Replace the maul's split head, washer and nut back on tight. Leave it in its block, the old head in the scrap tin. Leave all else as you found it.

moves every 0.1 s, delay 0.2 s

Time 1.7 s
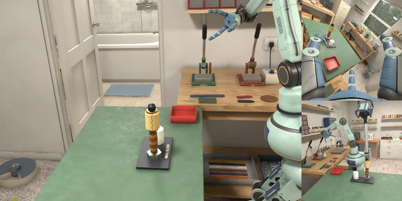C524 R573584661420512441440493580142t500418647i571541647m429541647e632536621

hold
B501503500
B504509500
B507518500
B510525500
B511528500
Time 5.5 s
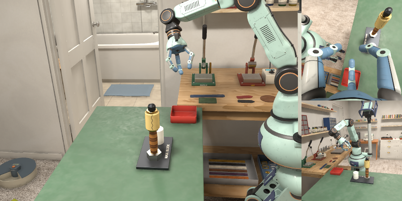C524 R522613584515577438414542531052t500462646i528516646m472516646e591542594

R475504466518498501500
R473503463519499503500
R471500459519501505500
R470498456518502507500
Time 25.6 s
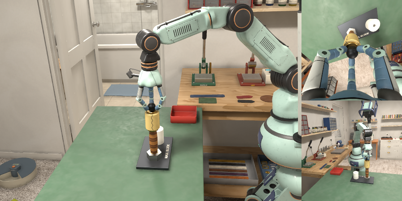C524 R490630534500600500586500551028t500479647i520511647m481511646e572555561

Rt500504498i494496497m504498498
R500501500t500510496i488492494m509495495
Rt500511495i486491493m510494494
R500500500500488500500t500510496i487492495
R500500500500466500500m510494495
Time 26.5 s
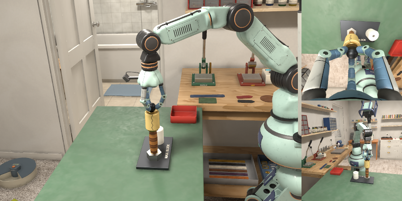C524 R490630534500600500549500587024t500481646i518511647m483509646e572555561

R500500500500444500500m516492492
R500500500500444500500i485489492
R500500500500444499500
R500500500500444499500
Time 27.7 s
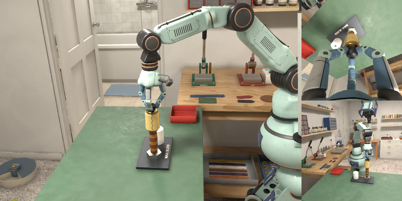C524 R490630534499600500409500459023t500481646i518510646m483509646e572555561

R500500500500444500500
R500500500500445500500
R500500500500445499500
R500500500500444499500
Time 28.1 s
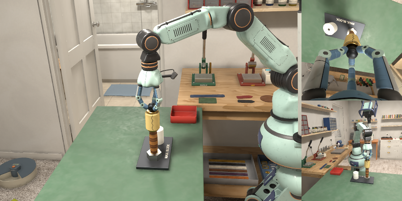C524 R490630534500600500470500405023t500481646i518510646m483509646e572555561

R500500499500444500500
R500500500500444500500
R500500500500443500500
R500500500500445500500
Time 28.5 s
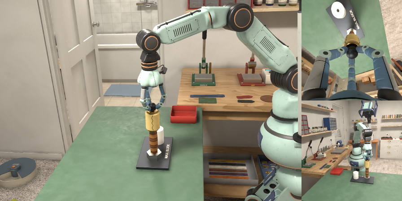C524 R490630534500600500551500414023t500481646i518510646m483510646e572555561

R500500500500444500500
R500500500500444499500
R500500500500456499500
R500500500500478500500
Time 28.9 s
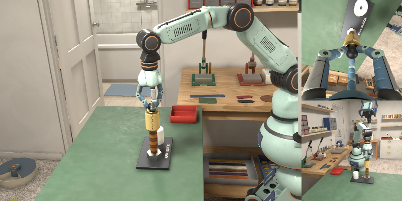C524 R490630534500600500598500479023t500481646i518510646m484510646e572555561

hold
hold
hold
R500500499500502500500t500507497i492494496m508496496
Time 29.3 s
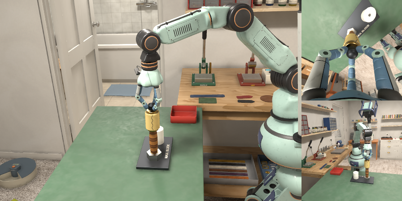C524 R490630534500600500600500509023t500481646i518510646m484510646e572555561

R500500499500503500500t500501500i499500500m500499500
R500500500500507500500t500498500i502501500m498501500
R500500500500514500500t500496500i503502500m496502500
R500500500500530500500t500490500i507505500m492504500
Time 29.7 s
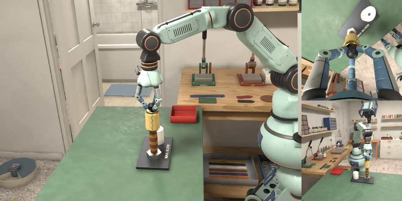C524 R490630534500600500600500505026t500480647i520511647m483510646e572555561

R500500500500545500500t500490499i507505499m492504500
R500500500500554501500t500493500i504503500
R500500500500555501500t500498500
R500500500500555500500
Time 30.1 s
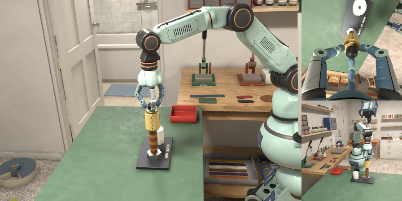C524 R490630534500600500590500456042t500470646i526515646m476514646e572555561

R500500500500555500500t500501500
R500500500500555500500
R500500500500554501500
R500500500500555501500
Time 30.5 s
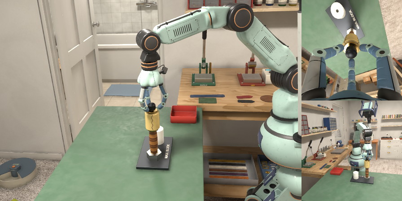C524 R490630534500600500529500404045t500470647i526515647m474515646e572555561

R500500500500556500500
R500500500500555500500
R500500500500555500500
R500500500500554500500
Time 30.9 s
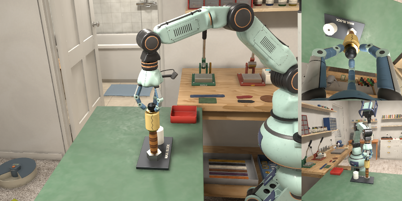C524 R490630534500600500449500414044t500470646i526515647m474515646e572555561

R500500500500555500500
R500500500500556501500
R500500500500555501500
R500500500500555501500
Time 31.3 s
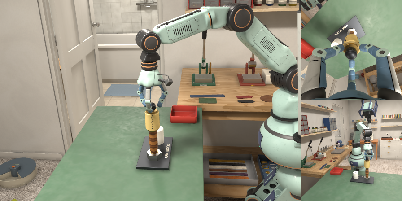C524 R490630534500600500403500477044t500470646i526515647m474515646e572555561

R500500500500554500500
R500500500500555500500
R500500500500555500500
R500500500500555501500
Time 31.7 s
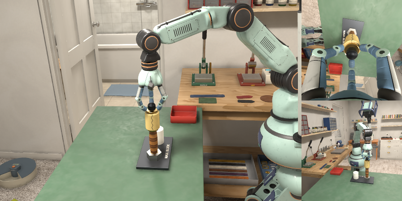C524 R490630534500600500417500555044t500470646i526515647m474515646e572555561

R500500500500555501500
R500500500500554501500
R500500500500554500500
R500500500500555500500
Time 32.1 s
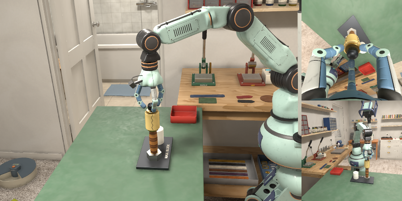C524 R490630534500600500483500599044t500470646i526515647m474515646e572555561

R500500500500555500500
R500500500500554501500
R500500500500551501500
R500500500500533500500
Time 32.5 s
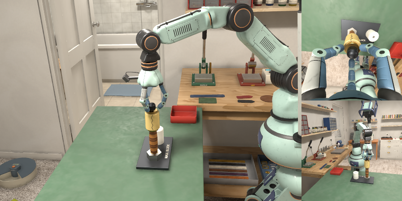C524 R490630534500600500560500580044t500470646i526515647m474515646e572555561

R500500500500511500500
hold
hold
Rt500505500i496498500m504498500
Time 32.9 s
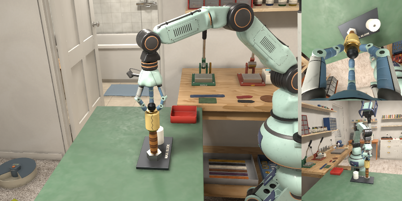C524 R490630534500600500586501551044t500470646i526515647m474515646e572555562

hold
Rt500505500i495498500
Rt500505500i495497500m504498500
Rt500505500i496497500
Rt500505500i496497500m503498500
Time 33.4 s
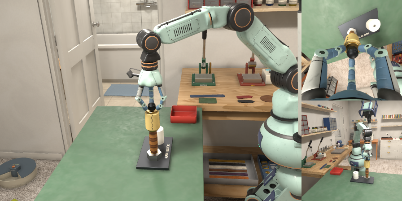C524 R490630534500600500586501551036t500475646i523513647m477513646e572555562

Rt500505500i499500500m504498500
Rt500502500
Rt500499500m504498501
Rt500502499i497498499m500499500
